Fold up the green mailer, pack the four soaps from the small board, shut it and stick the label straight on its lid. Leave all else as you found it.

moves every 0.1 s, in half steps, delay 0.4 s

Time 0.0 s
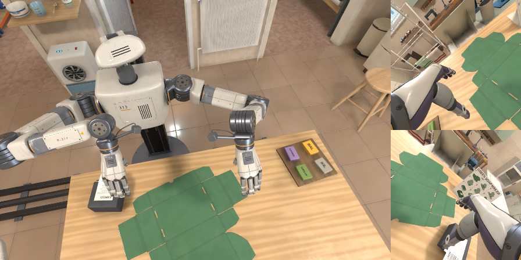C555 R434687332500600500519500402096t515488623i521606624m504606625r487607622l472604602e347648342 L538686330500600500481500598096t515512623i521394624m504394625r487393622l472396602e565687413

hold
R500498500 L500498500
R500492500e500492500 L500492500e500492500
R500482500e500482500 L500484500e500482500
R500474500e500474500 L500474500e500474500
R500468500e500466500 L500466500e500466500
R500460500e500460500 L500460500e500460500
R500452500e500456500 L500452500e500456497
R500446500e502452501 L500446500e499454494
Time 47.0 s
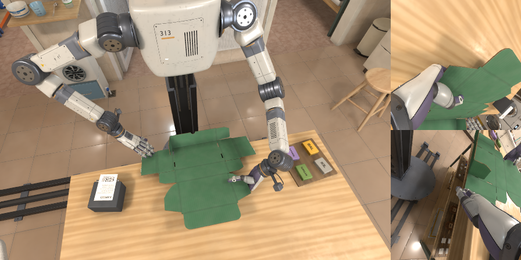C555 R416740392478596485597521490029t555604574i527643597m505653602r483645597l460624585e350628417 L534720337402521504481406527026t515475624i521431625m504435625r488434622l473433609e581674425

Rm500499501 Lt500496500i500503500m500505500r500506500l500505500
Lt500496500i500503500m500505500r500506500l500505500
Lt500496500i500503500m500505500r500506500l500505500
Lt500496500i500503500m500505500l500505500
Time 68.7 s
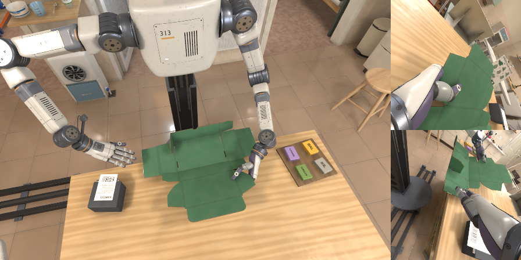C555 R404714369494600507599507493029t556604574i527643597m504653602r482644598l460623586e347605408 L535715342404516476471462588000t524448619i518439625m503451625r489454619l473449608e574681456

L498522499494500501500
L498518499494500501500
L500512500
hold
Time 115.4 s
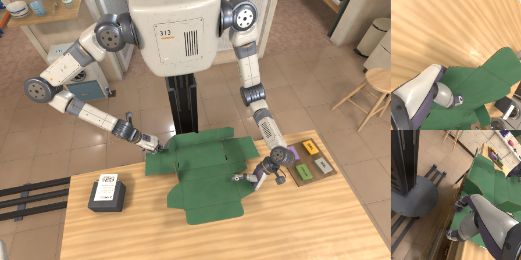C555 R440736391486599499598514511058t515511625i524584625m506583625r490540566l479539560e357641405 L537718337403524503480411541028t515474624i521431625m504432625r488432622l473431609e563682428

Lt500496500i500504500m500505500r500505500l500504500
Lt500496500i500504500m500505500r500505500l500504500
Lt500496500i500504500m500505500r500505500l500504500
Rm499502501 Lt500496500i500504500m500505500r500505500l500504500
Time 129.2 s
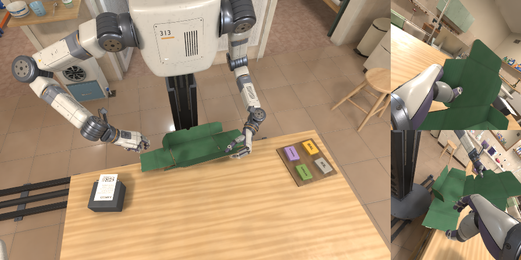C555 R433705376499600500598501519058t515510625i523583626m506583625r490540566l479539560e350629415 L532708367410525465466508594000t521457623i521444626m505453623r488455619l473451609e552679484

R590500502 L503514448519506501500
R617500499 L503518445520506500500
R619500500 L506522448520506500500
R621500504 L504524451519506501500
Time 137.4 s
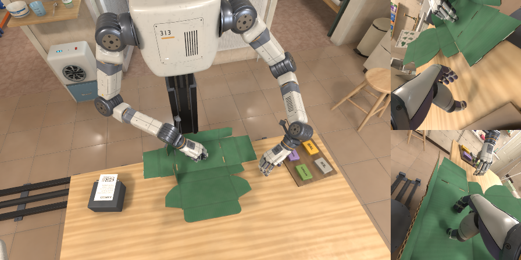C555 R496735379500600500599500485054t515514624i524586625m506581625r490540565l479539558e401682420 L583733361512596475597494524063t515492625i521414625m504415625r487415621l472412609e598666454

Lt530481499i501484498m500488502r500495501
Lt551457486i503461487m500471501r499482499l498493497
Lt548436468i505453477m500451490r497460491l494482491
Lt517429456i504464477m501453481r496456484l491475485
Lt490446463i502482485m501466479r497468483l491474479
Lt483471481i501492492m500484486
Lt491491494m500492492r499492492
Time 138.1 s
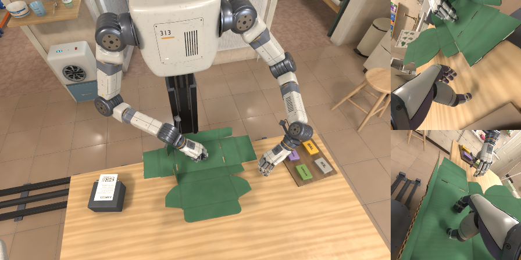C555 R496735379500600500599500485054t515514624i524586625m506581625r490540565l479539558e401682420 L583733361512596475597494524060t559464618i523385618m504392627r487401621l471407608e598666454

Lt493496499r499493493
L499514494497500510500t495498499
L497538488492498531500t496498499
L491558486490496537500
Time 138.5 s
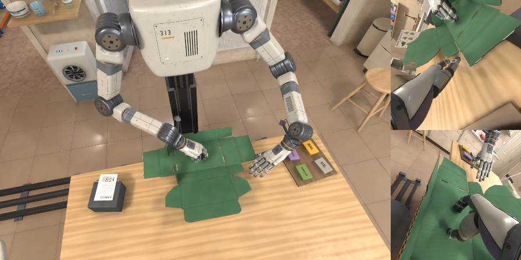C555 R496735379500600500599500485054t515514624i524586625m506581625r490540565l479539558e401682420 L583733361512596475597494524031t561399576i527357598m504349605r483361604l461378586e598666454

L479562487492498529500
L468546489495498514500
L458524489
L464500501498500496500
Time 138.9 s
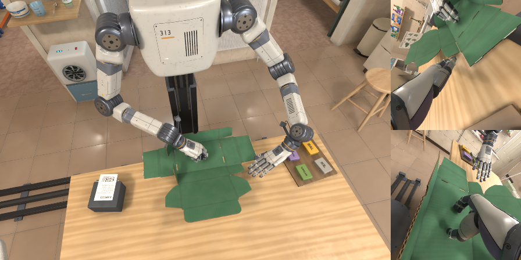C555 R496735379500600500599500485054t515514624i524586625m506581625r490540565l479539558e401682420 L582737360500596471596508525030t555396574i527357597m504346602r482355597l461377585e593670451

L482478521498504489500
L494462538501504486500
L493452544505504484500
L484450543506506485500
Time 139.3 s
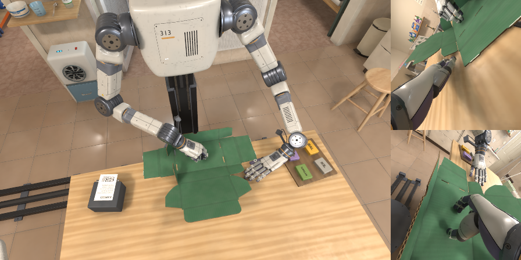C555 R496735379500600500599500485054t515514624i524586625m506581625r490540565l479539558e401682420 L575745358491594468595518526030t555396574i527357597m504346602r482355597l461377585e588673450

L473454540505508489500
L468462531503508492500
L463470520502508497500i501499499
L461478509501510498500
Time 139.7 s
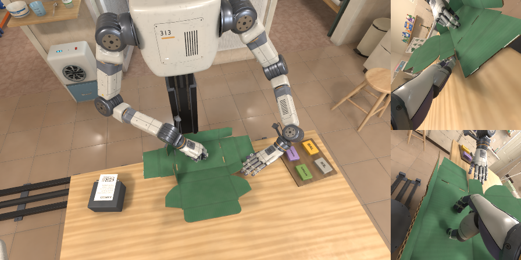C555 R496735379500600500599500485054t515514624i524585625m506581625r490540565l479539558e401682420 L573737366501595469597507523029t555396574i526357598m504347602r482355597l461377585e594668461

L457484501502510501500
L455490494
L454494489504502498500m501498498
L455498487505500496500m501498497
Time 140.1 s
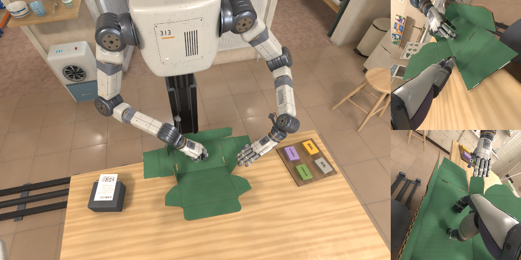C555 R496735379500600500599500485054t515514624i524585625m506581625r490540565l479539558e401682420 L566729371504596471598502518029t555396574i527356597m504348603r482355597l461377585e596665464

L456504483506498495500
L460512480506496495500m500498497
L465518480508496496500
L470522483511494495500m500499499
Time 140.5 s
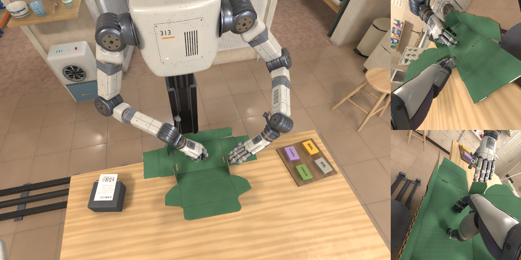C555 R496735379500600500599500485054t515514624i524585625m506581625r490540565l479539558e401682420 L557728370504596473599500515030t555396574i527356596m505347603r482355597l461377585e594668461

L475524487511494495500
L481526489511494495500
L484526491510494497500m500501501
L492520494507496498500
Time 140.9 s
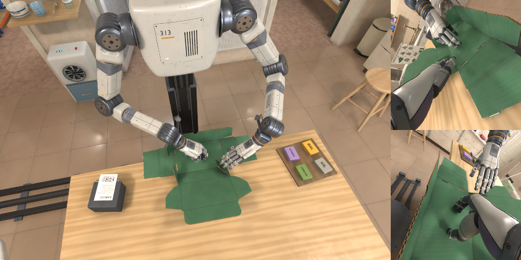C555 R496735379500600500599500485054t515514624i524586625m506581625r490540565l479539558e401682420 L550730367507597478598496517030t555396574i527356596m505346600r482355597l461377585e590672455

L495512496m499501501
L500504497501500498500m500501502
Lm500501502
hold
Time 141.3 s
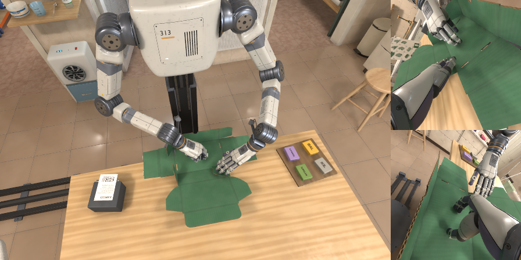C555 R496735379500600500599500485054t515514624i524586625m506581625r490540565l479539558e401682420 L546735365510598485597493521030t555396574i527356596m505346601r482355597l461377585e586675451

hold
L504490501497502500500
L512478504492504501500
L522472507488508503500m501501501
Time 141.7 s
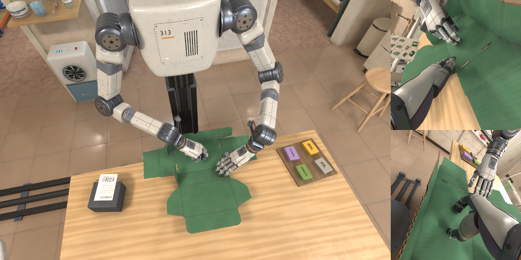C555 R496735379500600500599500485054t515514624i524585625m506581625r490540565l479539558e401682420 L546736365511598486597492521030t555396574i527356596m504346601r482355597l461377585e586675451

L530472510486510505500
L541476512488508506500m501500499
L548482515491504506500m500500499
L555492513494502505500
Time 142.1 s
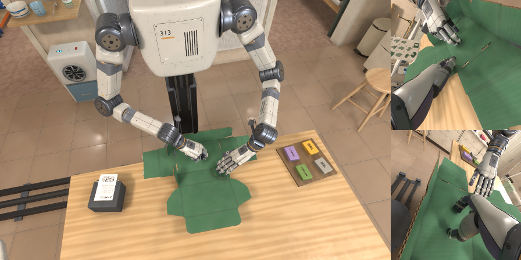C555 R496735379500600500599500485054t515514624i524586625m506581625r490540565l479539558e401682420 L547733366510598482598494520030t555396574i527356596m504346602r482355597l461377585e589672454

L559502508495500504500
L560508506498500503500
L562506510498500503500
L570498529
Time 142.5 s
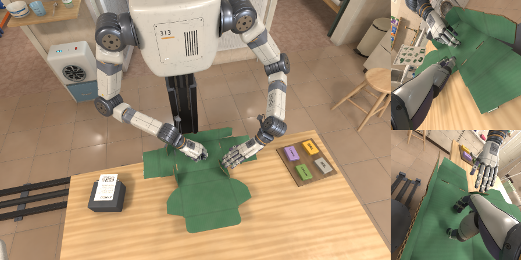C555 R496735379500600500599500485054t515514624i524586625m506581625r490540565l479539558e401682420 L556728369505596474599499515030t555396574i527356596m505347602r482355597l461377585e595667460

L576488548503496500500
L553482563519482501500e526458546
L519484566537468507500
L493486564547458510500
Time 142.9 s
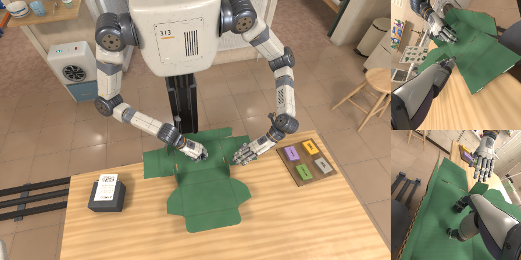C555 R496735379500600500599500485054t515514624i524586625m506581625r490540565l479539558e401682420 L568728371502596471599503515030t555396574i527356597m505347602r482355597l461377585e600662465

L482488559552454511500
L476488559553454512500
L476490559553452512500
L476490559552452511500
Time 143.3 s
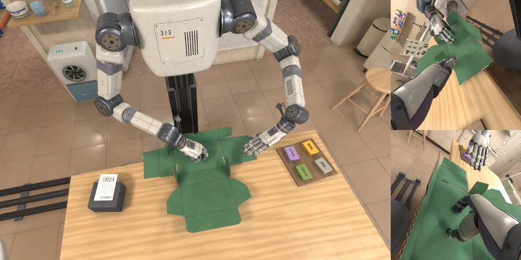C555 R496735379500600500599500485054t515514624i524585625m506581625r490540565l479539558e401682420 L577725385502599487595502530030t555396574i527356597m505347602r482355597l461377585e604654473

L478490561553452512500
L478490561553452512500
L480492562553452512500
L480492562553452512500
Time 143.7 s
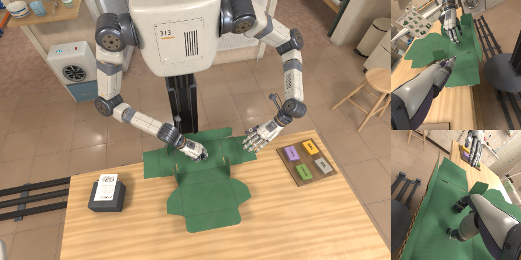C555 R496735379500600500599500485054t515514624i524585625m506581625r490540565l479539558e401682420 L572723399492597523580493559030t555396574i527356597m505347602r482355597l461377585e606650477

L480494565551454512500
L476498577540464510500
L471504590527476507500
L465510598515488503500
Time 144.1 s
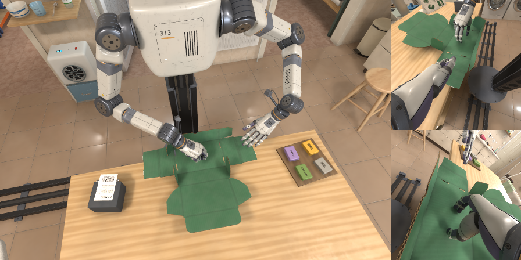C555 R496735379500600500599500485054t515514624i524585625m506581625r490540565l479539558e401682420 L566720413471582550558474577030t555396574i527356597m505347602r482355597l461377585e607645482

L458514591
L434518556e468502541
L417518516
L439512492
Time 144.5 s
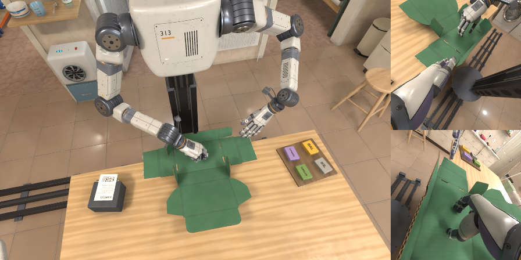C555 R496735379500600500599500485054t515514624i524585625m506581625r490540565l479539558e401682420 L560720430453565560542457580030t555396574i527356597m505347602r482355597l461377585e604639492

L474506491
Li499501500
hold
hold
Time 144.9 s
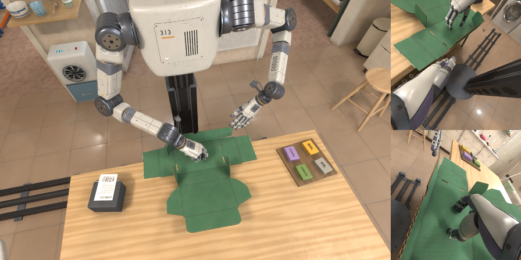C555 R496735379500600500599500485054t515514624i524586625m506581625r490540565l479539558e401682420 L547723440453565560542456580030t555396574i527356597m505347602r482355597l461377585e599641497

hold
L504500478
L507500456
L510500443
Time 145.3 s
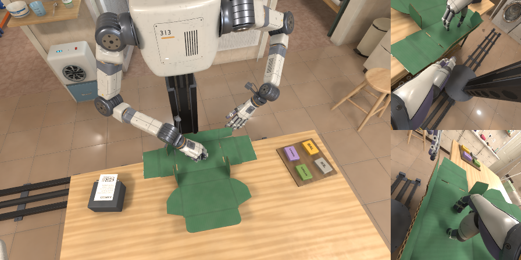C555 R496735379500600500599500485054t515514624i524585625m506581625r490540565l479539558e401682420 L546723439453565560542456580029t555396574i526357597m505347602r482355597l461377585e599642497

L507500443m500501502
L501500444
L494500444i500501501m500500501
L485500447i500501502m499498498
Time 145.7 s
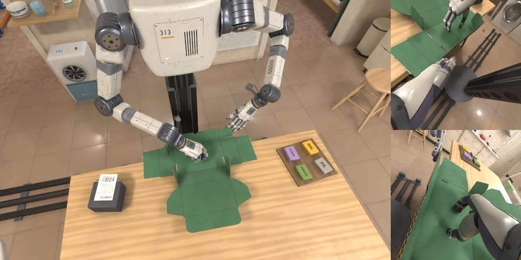C555 R496735379500600500599500485054t515514624i524585625m506581625r490540565l479539558e401682420 L546723434453565560542456580029t555396574i526357597m505347602r482355597l461377585e599646493

L475500452
L468500459
L462500464i501496496
L457500474
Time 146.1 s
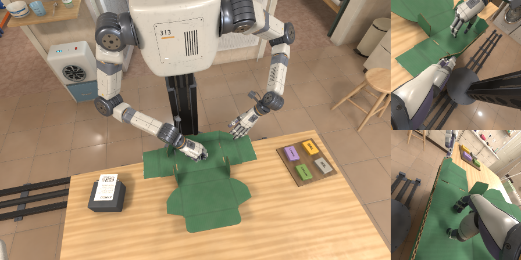C555 R496735379500600500599500485054t515514624i524585625m506581625r490540565l479539558e401682420 L546723423453565560542456579028t555396574i526358598m505348604r482355597l461377585e599653485

L453500483m501500500
L452500495
L453500503i502499499
L460500510
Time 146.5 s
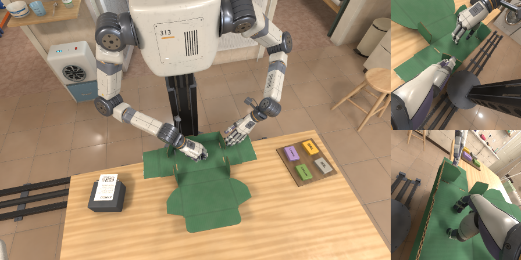C555 R496735379500600500599500485054t515514624i524585625m506581625r490540565l479539558e401682420 L540723415453565560542456580029t555396574i526357598m504346602r482355597l461377585e596659479

L465500517
L471500519i501501501
L477500521i500502501
L479500525
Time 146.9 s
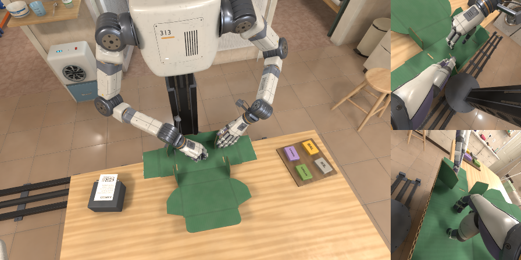C555 R496735379500600500599500485054t515514624i524585625m506581625r490540565l479539558e401682420 L531723415453565560542456580030t555396574i527355596m505346602r482355597l461377585e592663479

L482502529i501500499
L489502519i501500500e491496519
L497500508i501500500e493500510
L500500500
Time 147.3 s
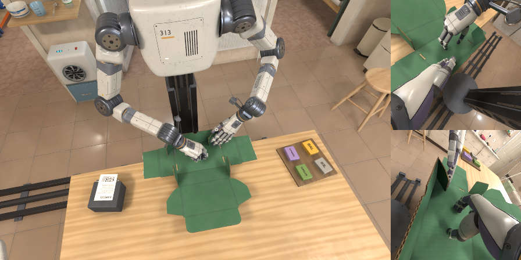C555 R496735379500600500599500485054t515514624i524585625m506581625r490540565l479539558e401682420 L525723419453565560542456580030t555396574i527356596m505346602r482355597l461377585e591662482

L501500496
L509500481
L520500465i499500501
L532502459
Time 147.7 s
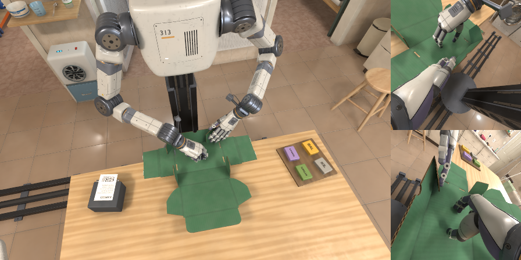C555 R496735379500600500599500485054t515514624i524585625m506581625r490540565l479539558e401682420 L523723422453565560542457580030t555396574i528356595m505346602r482355597l461377585e590662485

L542502464
L551500475i500501501
L561498485i500501501
L575492496
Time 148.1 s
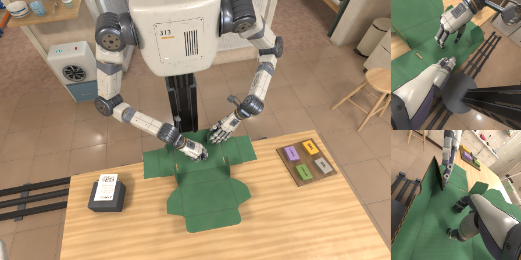C555 R496735379500600500599500485054t515514624i524585625m506581625r490540565l479539558e401682420 L526723418453565560542457580031t555396574i527355595m505346602r482355597l461377585e591663481

L591484505
L595474522
L586470535e537432534
L552478528
